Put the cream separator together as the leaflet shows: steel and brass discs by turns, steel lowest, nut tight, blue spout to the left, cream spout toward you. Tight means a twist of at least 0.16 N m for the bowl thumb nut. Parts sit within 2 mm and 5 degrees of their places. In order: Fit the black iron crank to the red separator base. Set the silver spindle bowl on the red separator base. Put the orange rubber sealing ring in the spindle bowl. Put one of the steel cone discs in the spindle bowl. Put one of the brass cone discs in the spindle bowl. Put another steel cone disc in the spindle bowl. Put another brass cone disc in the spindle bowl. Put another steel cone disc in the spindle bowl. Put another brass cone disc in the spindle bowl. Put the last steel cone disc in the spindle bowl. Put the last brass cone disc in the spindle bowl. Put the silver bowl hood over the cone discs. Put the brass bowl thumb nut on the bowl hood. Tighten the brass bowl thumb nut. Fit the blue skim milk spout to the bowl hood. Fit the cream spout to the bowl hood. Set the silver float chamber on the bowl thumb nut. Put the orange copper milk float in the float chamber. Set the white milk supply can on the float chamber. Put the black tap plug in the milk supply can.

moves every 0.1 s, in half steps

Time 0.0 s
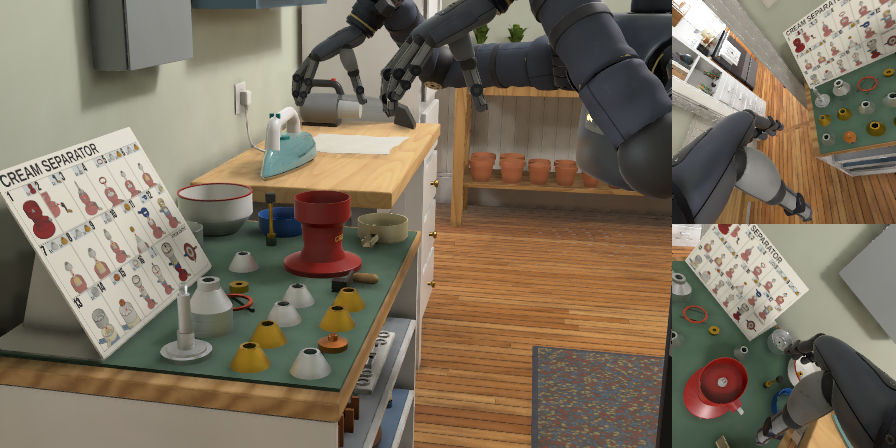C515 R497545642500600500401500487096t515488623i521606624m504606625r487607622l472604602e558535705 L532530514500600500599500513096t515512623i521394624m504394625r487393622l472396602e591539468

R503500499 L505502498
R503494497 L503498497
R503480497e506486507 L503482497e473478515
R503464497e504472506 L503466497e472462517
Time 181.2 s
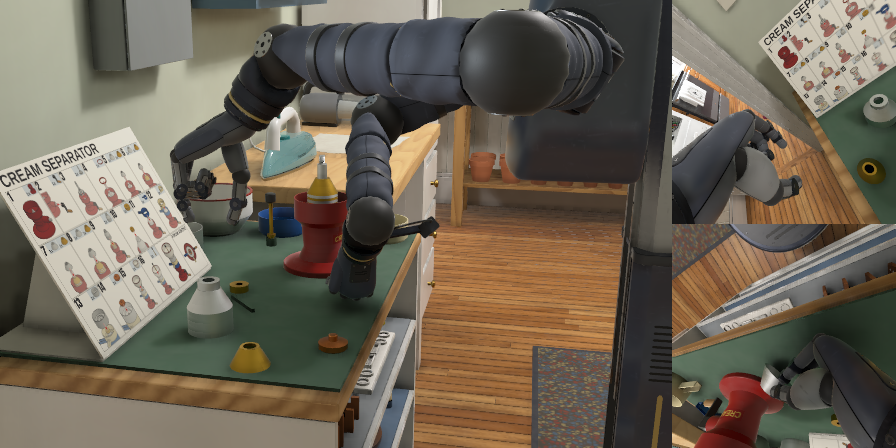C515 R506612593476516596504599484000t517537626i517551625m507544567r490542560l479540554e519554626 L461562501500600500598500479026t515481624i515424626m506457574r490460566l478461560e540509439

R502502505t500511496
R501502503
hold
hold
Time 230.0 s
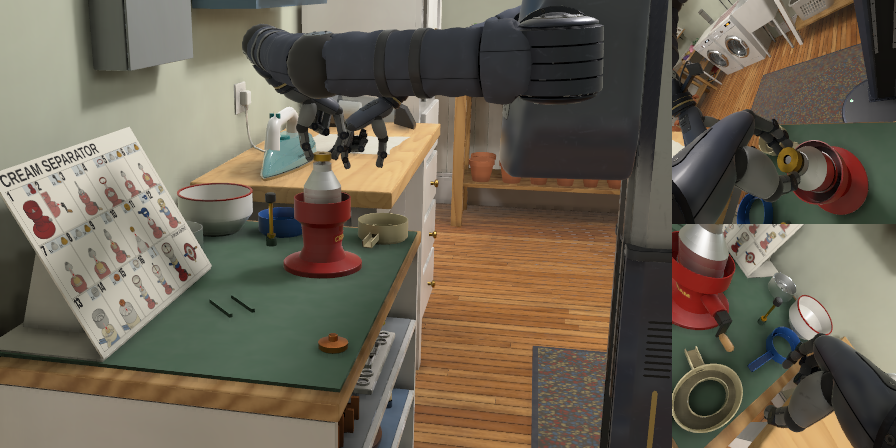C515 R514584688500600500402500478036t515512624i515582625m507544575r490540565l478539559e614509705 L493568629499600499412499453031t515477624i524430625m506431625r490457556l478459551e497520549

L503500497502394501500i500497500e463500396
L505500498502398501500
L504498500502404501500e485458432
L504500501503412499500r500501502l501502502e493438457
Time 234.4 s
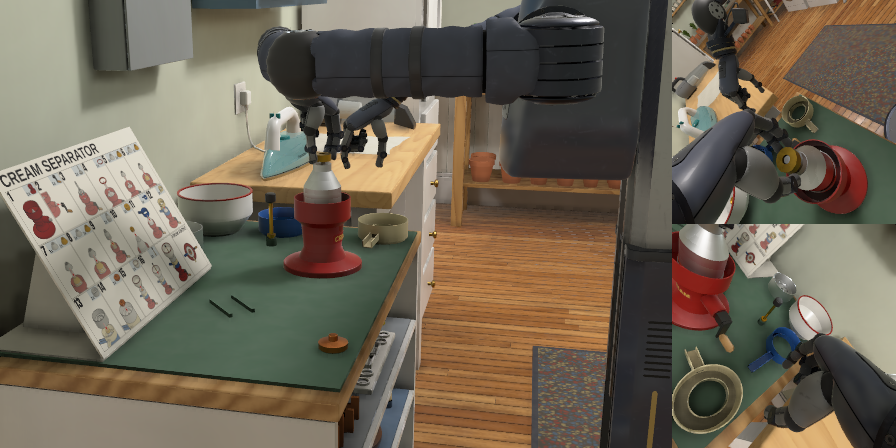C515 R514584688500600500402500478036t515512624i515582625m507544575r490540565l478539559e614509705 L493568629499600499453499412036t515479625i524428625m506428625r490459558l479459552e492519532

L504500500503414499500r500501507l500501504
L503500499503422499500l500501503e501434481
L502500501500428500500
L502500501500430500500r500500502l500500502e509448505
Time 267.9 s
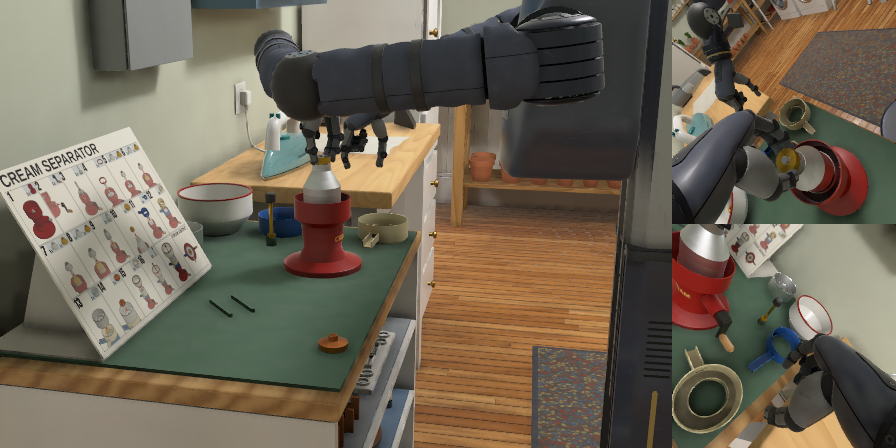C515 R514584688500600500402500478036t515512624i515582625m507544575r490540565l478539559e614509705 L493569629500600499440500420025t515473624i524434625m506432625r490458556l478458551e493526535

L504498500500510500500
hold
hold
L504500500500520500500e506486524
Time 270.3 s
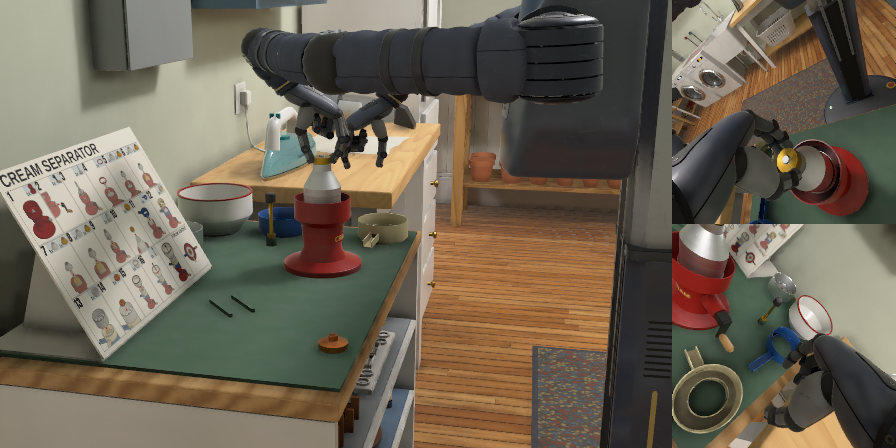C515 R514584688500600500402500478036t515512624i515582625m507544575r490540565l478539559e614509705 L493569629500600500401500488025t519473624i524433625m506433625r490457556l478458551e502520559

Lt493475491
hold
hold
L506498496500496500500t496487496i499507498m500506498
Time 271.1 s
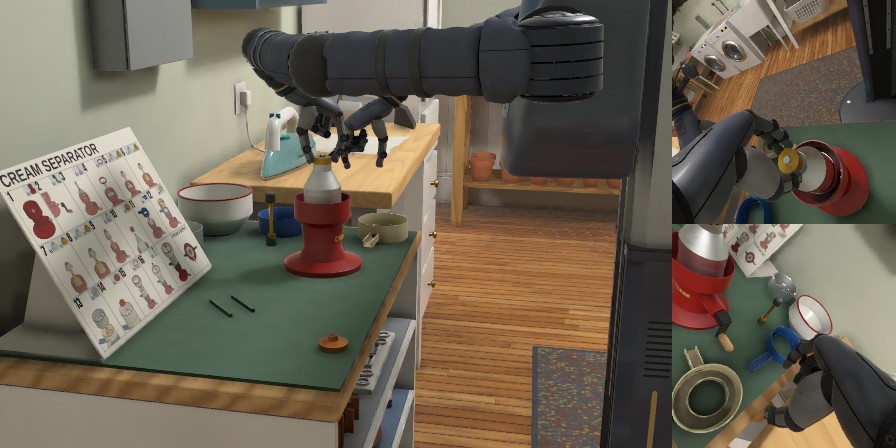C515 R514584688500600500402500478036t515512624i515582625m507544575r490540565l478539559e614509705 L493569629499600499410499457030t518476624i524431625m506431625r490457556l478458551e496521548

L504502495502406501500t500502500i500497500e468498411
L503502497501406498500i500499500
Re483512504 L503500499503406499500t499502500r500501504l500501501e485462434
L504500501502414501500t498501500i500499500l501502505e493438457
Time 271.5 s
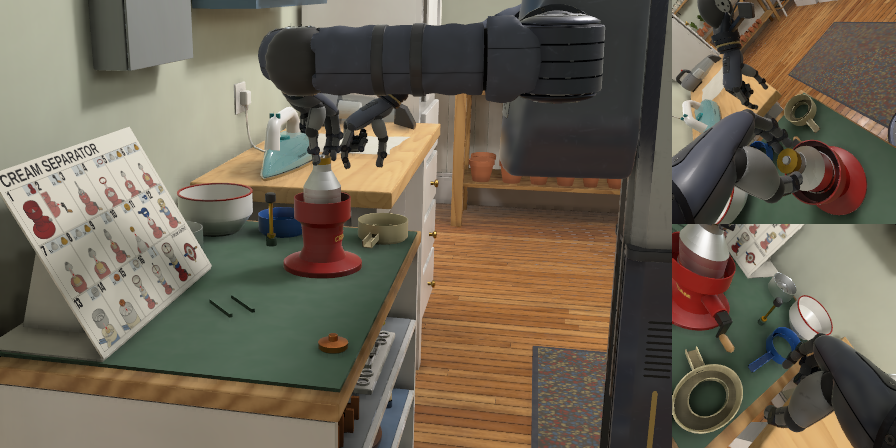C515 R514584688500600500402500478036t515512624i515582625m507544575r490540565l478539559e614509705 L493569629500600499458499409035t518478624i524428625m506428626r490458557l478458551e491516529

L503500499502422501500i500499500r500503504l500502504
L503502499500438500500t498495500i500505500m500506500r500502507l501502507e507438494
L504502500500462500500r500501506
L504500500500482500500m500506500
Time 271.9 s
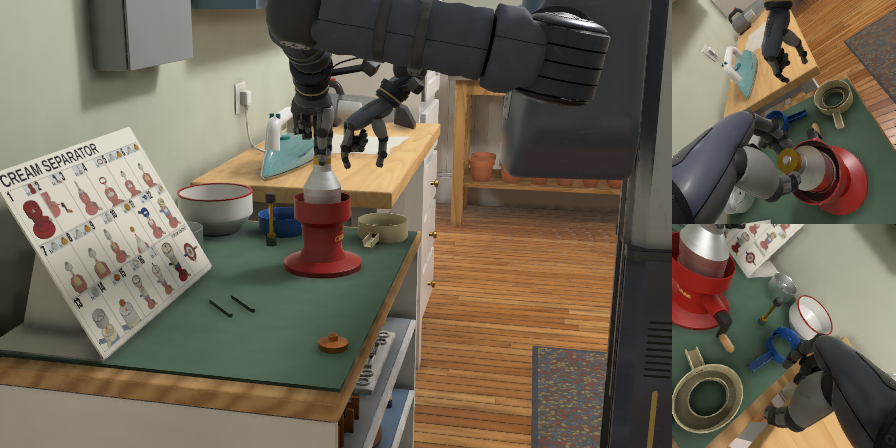C515 R514584688500600500402500478036t515512624i515582625m507544575r490540565l478539559e614509705 L493569629500600500501500400030t516476624i524431626m506431626r490460565l479461558e492501527

Lm500502499
L503502499500498500500t501487497i499506498m500506497r500500498l500499499
Lt503477493i498511497m500511495r500500497l501500497
Lt503473491i498513496m500513495
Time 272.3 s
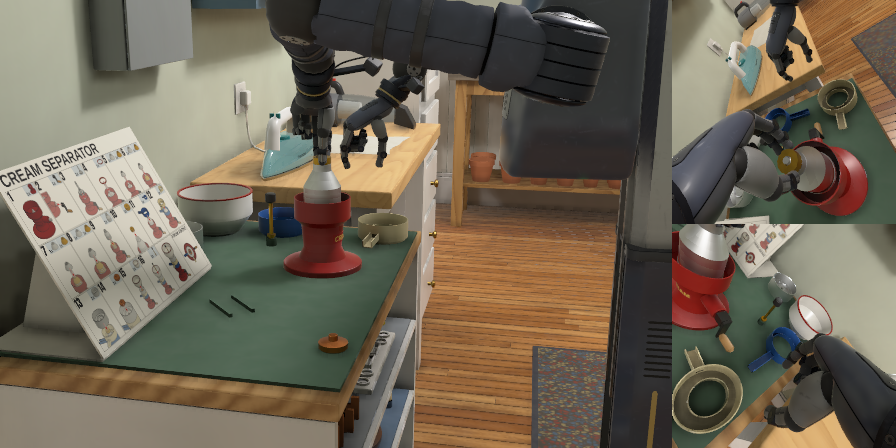C515 R514584688500600500402500478036t515512624i515582625m507544575r490540565l478539559e614509705 L493569629500600500504500400027t515475624i524433625m506433625r490460564l479461558e492500527

Lr500500497l501499497
Lt503474491i498513496m499514495r500500497l501500497
hold
Lr500500497l500500498
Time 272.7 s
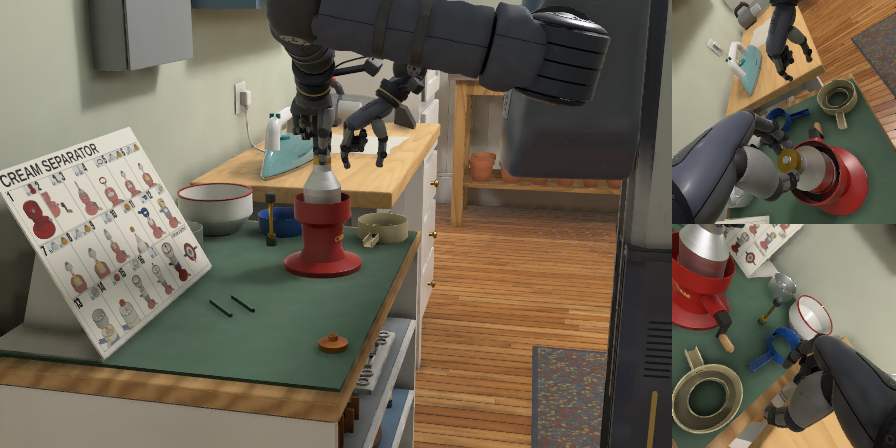C515 R514584688500600500402500478036t515512624i515582625m507544575r490540565l478539559e614509705 L493569629500600500504500400026t515474624i524433625m506433625r490460561l479461555e492500527

L503502499
hold
Lm500513495r500499498l500499498
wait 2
L503502499500520500500t502475492r500499499l500499499
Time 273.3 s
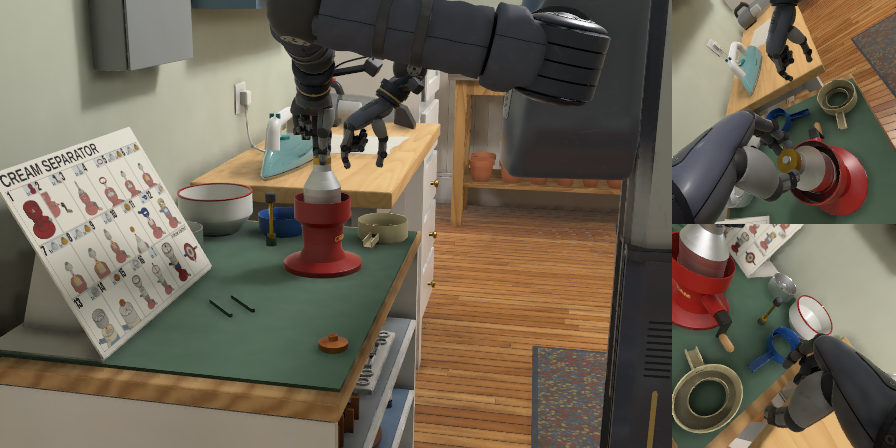C515 R514584688500600500402500478036t515512624i515582625m507544575r490540565l478539559e614509705 L493569629500600500504500400026t516474624i524433625m506433625r490459558l479460552e492500527

L503502499500540500500
L503502499500548500500
L504502500500546500500m500511496r500499499l500499499
L506502500500530500500t498476492
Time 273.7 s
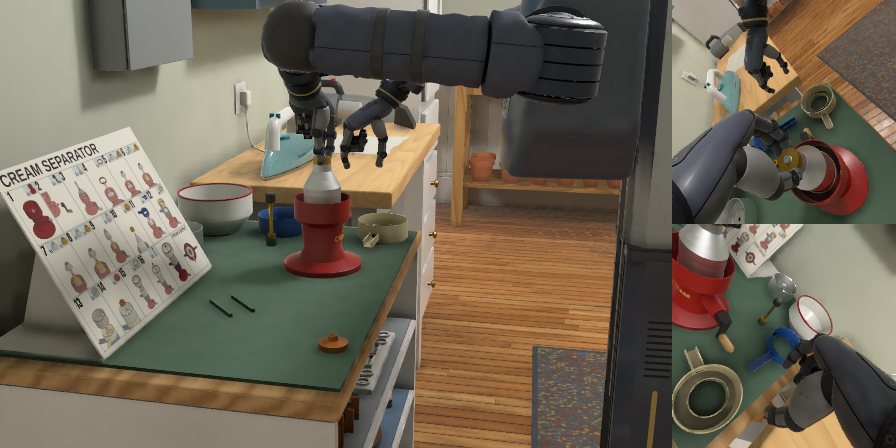C515 R514584688500600500402500478036t515512624i515582625m507544575r490540565l478539559e614509705 L493569629500600500473500404025t520473624i523432625m505435625r490458557l478459551e491511527

hold
Lt494477492m501509496r499499499
Lt493477492
Lt495483495i500510498m501507498
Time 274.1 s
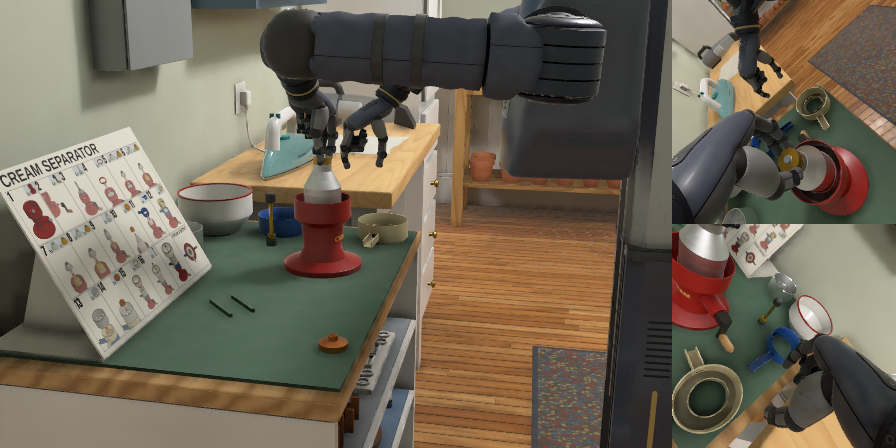C515 R514584688500600500402500478036t515512624i515582625m507544575r490540565l478539559e614509705 L493569629500600500469500405025t521473624i523432625m505435625r490457556l478458550e491512528

L506502500500496500500t498494499i500503499m500503499r501500500
L507502498500486500500t500501500i500499500m500499500e501490498
L505502498500464500500t500502500i499498500m500498500e503458497
L504502500499444502500t501503500i499496500m500497500
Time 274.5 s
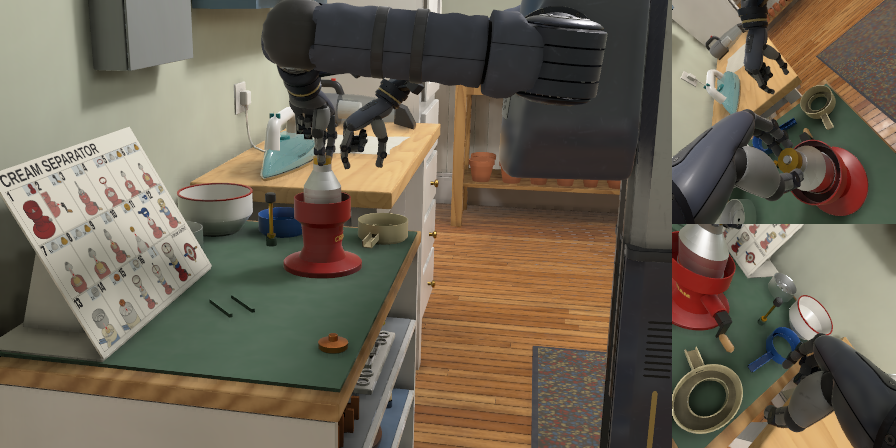C515 R514584688500600500402500478036t515512624i515582625m507544575r490540565l478539559e614509705 L493569629501600500477500403028t520475624i523431625m505434625r491457556l478458550e491507527

L504500500499444502500t496491498i500504499m501504499r499502510l501503509e513430509
L504500500500462500500t496480495i500510498m501510497r499502507l501503506
L503500499500482500500t498471491i499515497m500515495r499501503l501501503
L501500498502494501500t500475492i499510497m500513495r500500497l501499498
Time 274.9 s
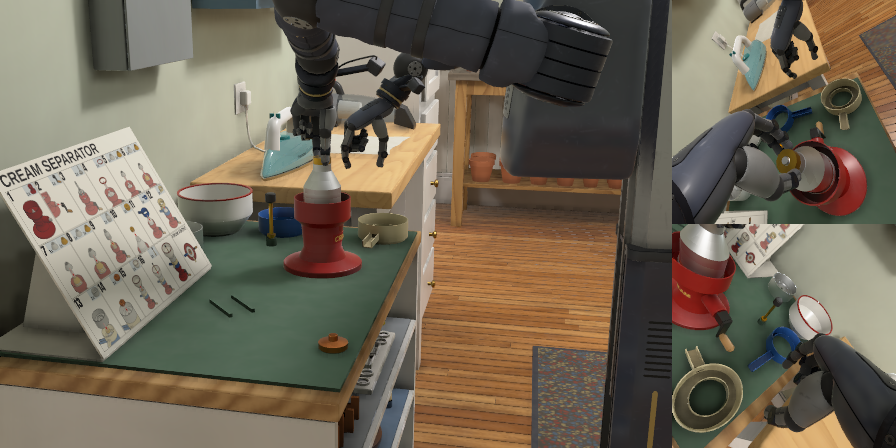C515 R514584688500600500402500478036t515512624i515582625m507544575r490540565l478539559e614509705 L494569629501600499511499401026t518474624i524433625m506433625r490459563l479461556e494495528

Lt500481495i499507498m500511496
Lt501482495r500499497l500499498
Ll500500498
Lr500499497l500500498
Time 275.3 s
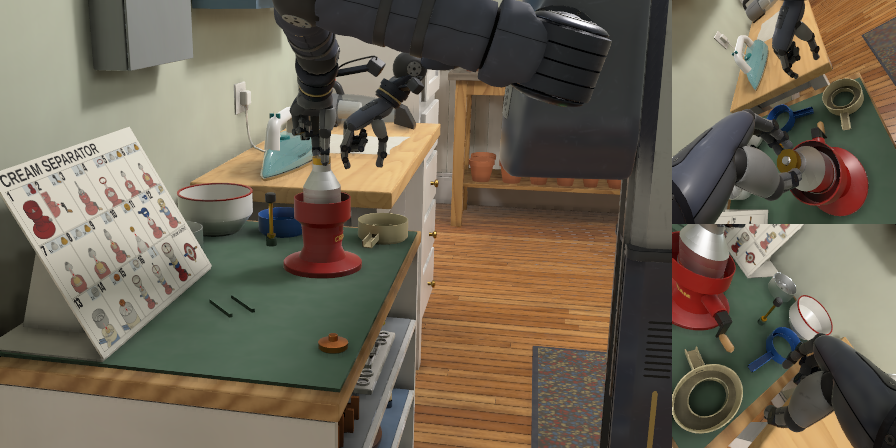C515 R514584688500600500402500478036t515512624i515582625m507544575r490540565l478539559e614509705 L493569629500600500511500401026t519474624i524433625m506433625r490458558l479459553e494495528

Ll500499498
L503502499500508500500
L503502499500528500500t501481494m499511496r500499499
L503500499500544500500
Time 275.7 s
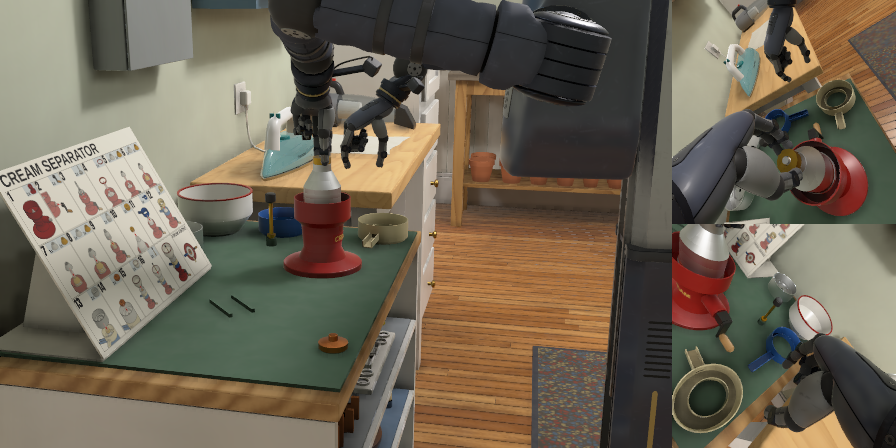C515 R514584688500600500402500478036t515512624i515582625m507544575r490540565l478539559e614509705 L493569629500600500498500400025t521473624i524433625m506433625r490458557l478458551e493498527

L503500499500548500500
L504500500500540500500t498480494i499509498
L504500500500522500500t496478493i499510497m500511495
Lt494476492i498512497m500512495
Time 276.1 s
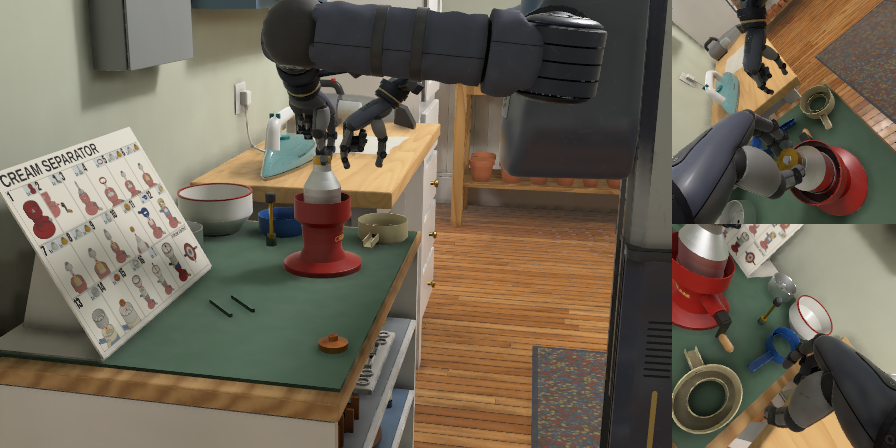C515 R514584688500600500402500478036t515512624i515582625m507544575r490540565l478539559e614509705 L493569629501600500475500403023t525472624i524433625m505435625r490457556l478458551e491508527

Lt493476492
Lm501512495
Lt496486496i500507498m501507497
Lt500499500i500501500m500501500
Lt500501500i500499500m500499500
Lt500503500i500497500m500497500
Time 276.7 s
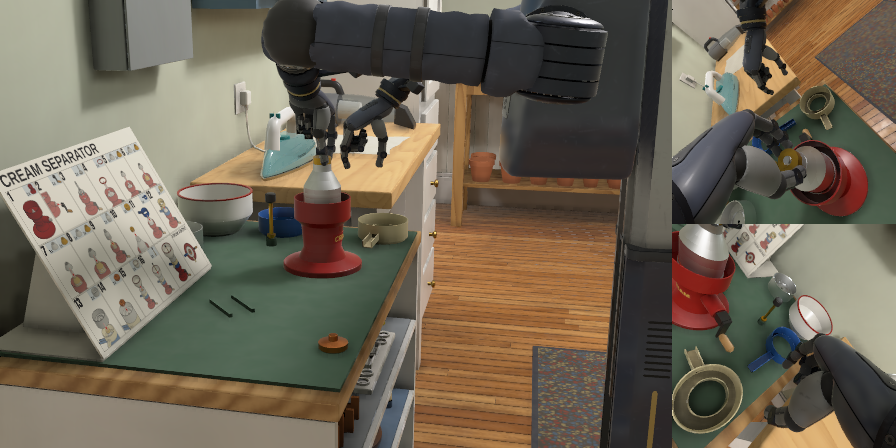C515 R514584688500600500402500478036t515512624i515582625m507544575r490540565l478539559e614509705 L493569629501600500475500403026t526474624i523432625m504433625r490457556l478458551e491508527

Lt499503500i500496500m500496500
Lt497505500i500495500m500493500r500501502l500501501
Lt494505500i500497500m501494500
Lt493504500r500502506l500502505
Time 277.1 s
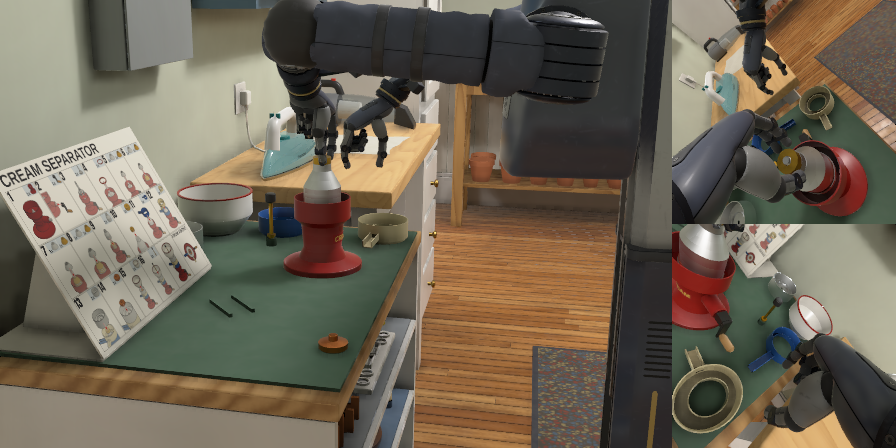C515 R514584688500600500402500478036t515512624i515582625m507544575r490540565l478539559e614509705 L493569629501600500475500403037t522479624i523427625m505427625r490458558l478459552e491508527

Lt493502500i500499500m502499500r500500504l500501504
Lr500501503
Lt497501500r500500502l500500502
hold
Lr500500502l501500502
Lr500500502
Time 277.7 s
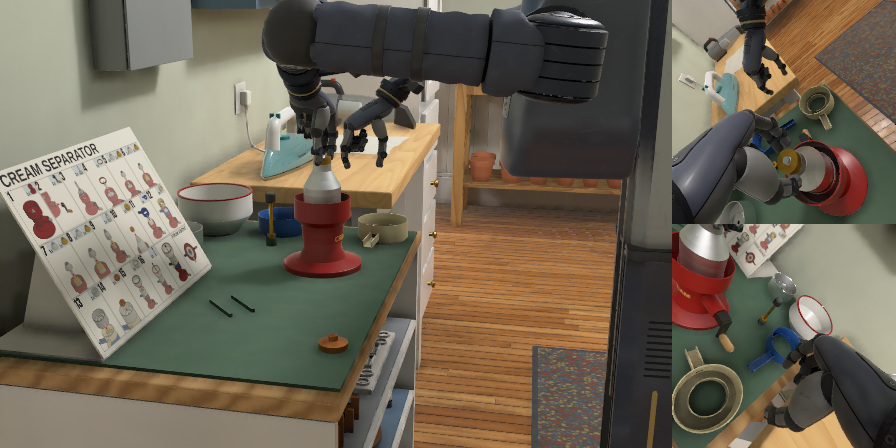C515 R514584688500600500402500478036t515512624i515582625m507544575r490540565l478539559e614509705 L493569629501600500475500403039t516480624i523426625m506426625r490459563l478460557e491508527

Ll501500502
Ri500501500 Lr500500502
Rt500495500i501507501m499500509
Rt500487501i504511502m498511532
Rt500480499i506519499m499540547
Rt500481498i506517498m500554540
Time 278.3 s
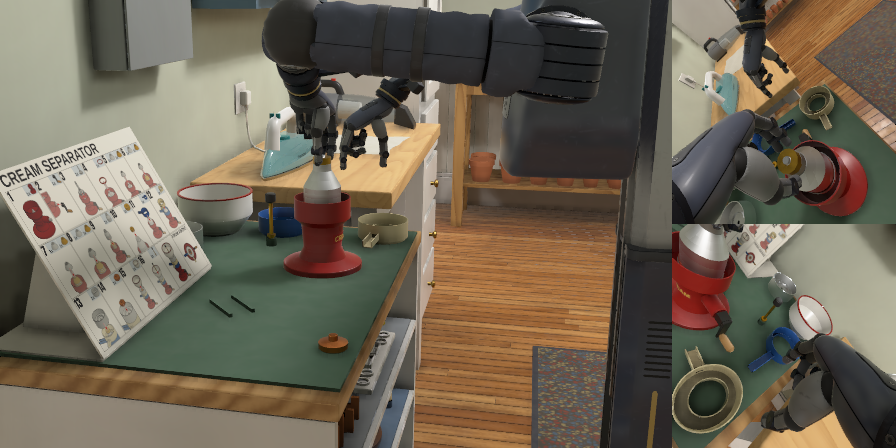C515 R514584688500600500402500478058t515500625i519594627m505553606r490540565l478539559e614509705 L493569629501600500475500403039t515480624i523426625m506426625r490459566l479460559e491508527

Ri505512498m502550520
Rm501530503
hold
Rm500505499
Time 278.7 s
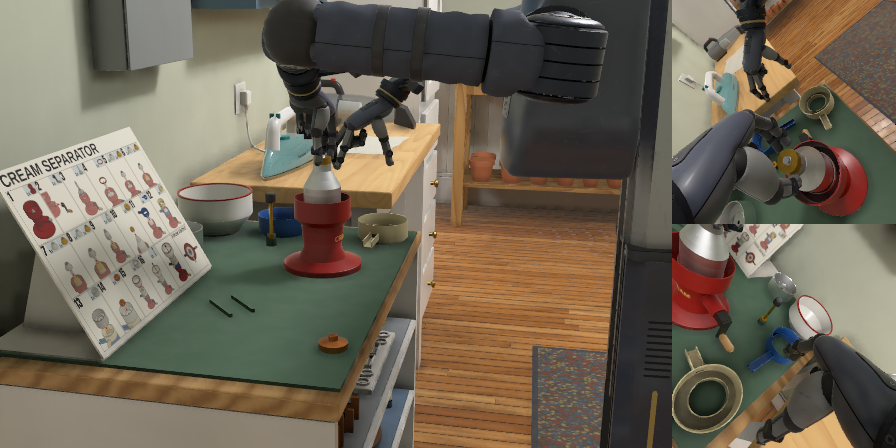C515 R514584688500600500402500478096t515488623i523605624m506603626r490540565l478539559e614509705 L493569629501600500475500403039t515480624i523426625m506426625r490459566l479460559e491508527

hold
hold
hold
R501502498500496500500t500513502i500492501m500492500 L503490499e501496503
R497504497501490498500t500517502i500488501m500488500 L503476497499498502500
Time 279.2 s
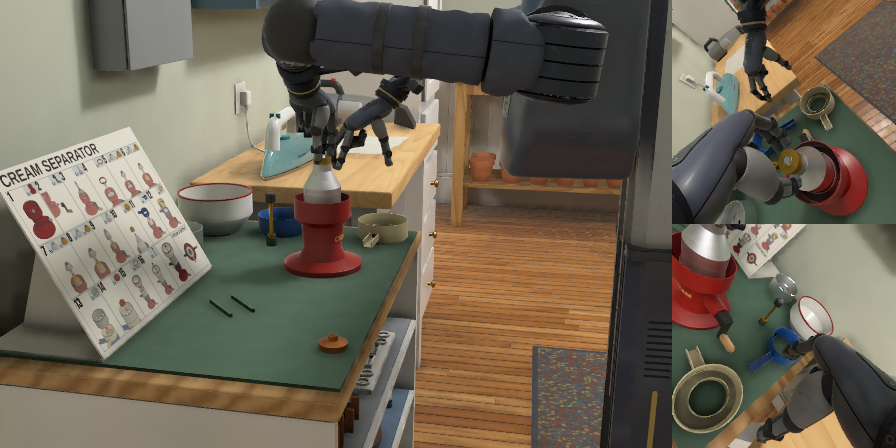C515 R514584687500600500403500476092t515494624i523600626m506602625r490540565l478539559e613509705 L493567629500600500475500403039t515480624i523426625m506426625r490459566l479460559e491507527

R491506496501482498500m500488500 L503460482501492503500
R485510494503474497500t500511500m500488500 L501452464499484502500
R480510490503466497500t500510500i500494499m500488500 L500462444500474500500
R478512490503462497500t500511499i500491499m500488500 L499482431500468500500e507458432
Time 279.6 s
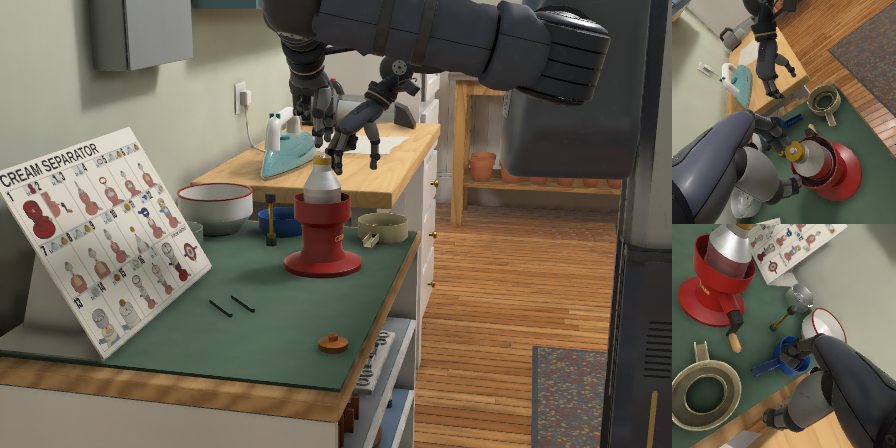C515 R510586686502600502410503456063t515510625i523590626m506586625r490540565l478539559e608514707 L493559620500600500490500401039t515480624i523426625m506426625r490459566l479460559e492498519

R480512490504462495500t500511500i500490500m500488500 L496498426500464500500e511458432
R480512490504464495500t500510500i500489500m500488500 L498504426500464500500e515462439
R479512492503464497500t500509500i500488500m500488500 L500506427500464500500
R479512492505462498500t500509500i500488500m500488500 L500506427498464499500
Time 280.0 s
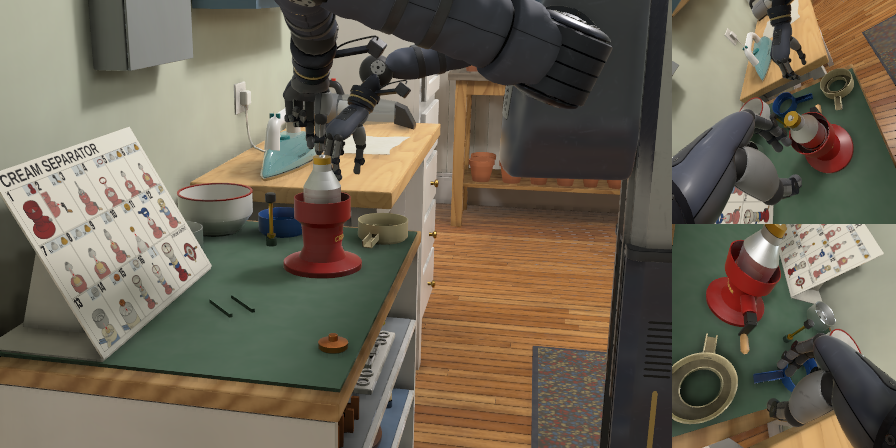C515 R505588685504600506424507436040t515520625i523577626m506573625r490540565l478539559e599521708 L492559606499600500513500401039t515480624i523426625m506426625r490459566l479460559e496488505

R480512490505462498500t500508500i500488500m500495500 L498506426498464499500
R480512490505462498500t500503500i500495500m500495500 L498506426500462500500
R478512490503462497500t500503500i500495500 L498506426500462500500e519490445
R478512490503464497500t501504499i500498499m500496499 L500506427498464499500e518498447
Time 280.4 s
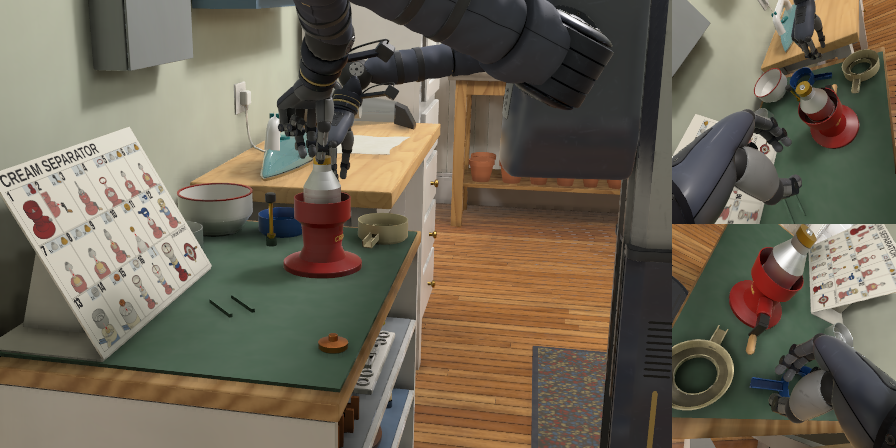C515 R501591683504599510445510417025t515527625i523567626m506566625r490540565l478539559e589528707 L491560590500600500540500408039t515480624i523426625m506426625r490459566l479460559e500483491

R480512490505464498500t500502500i500497500m500499500e433528489 L498508426498464499500e518504447
R481512493507462498500t501504499i500498499m500498499e434524487 L498508426498464499500e520508448
R479512492507462498500t500499500i500499500m500501500 L498506426498464499500e521510446
R480514490505464498500t500499500 L500506427498464499500e521512450
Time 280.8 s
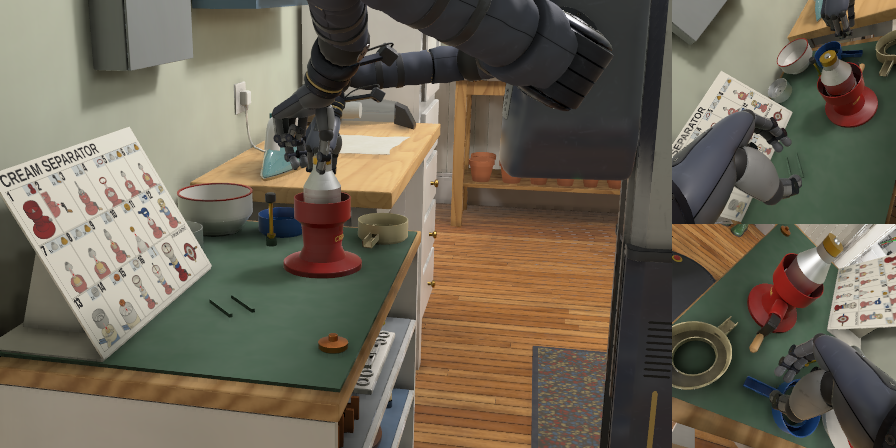C515 R495593681502599515474515405019t515530624i523564625m506564625r490540565l478539559e578532705 L489561572500600500566500425039t515480624i523426625m506426625r490459566l479460559e506484479

R480514490505464498500 L500506434500468500500e522512455
R480512490504462500500 L501506442499472502500
R482512491506462500500 L501504460497480501500
R482512491506464500500 L500502477498488499500
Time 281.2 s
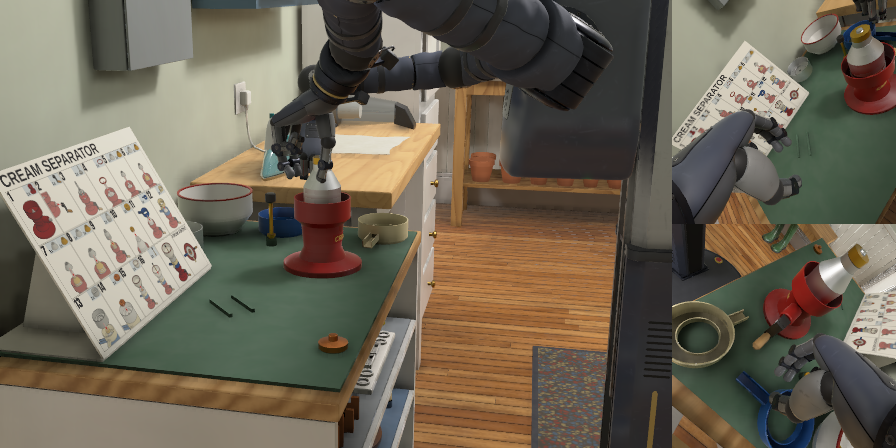C515 R490596679498598519501519402021t515529624i523564625m506565625r490540565l478539559e568536702 L489562561500600500578500438039t515481624i523426625m506426625r490459566l479460559e511486469

R481514493506464500500 L502502490
R481514493504462500500 L503502497500498500500
R480512490506462500500
R480512490506462502500
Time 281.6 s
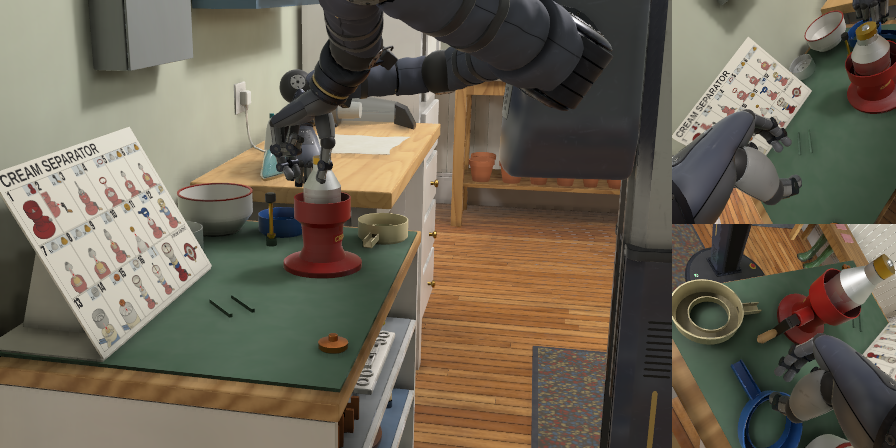C515 R485598677492597522529523407021t515529624i523564625m506565625r490540565l478539559e559538698 L489562560500600500579500439039t515481624i523426625m506426625r490459566l479460559e511487468

R482512491506464502500
R484512492506464500500
R484512492506466500500
R485510494504470501500
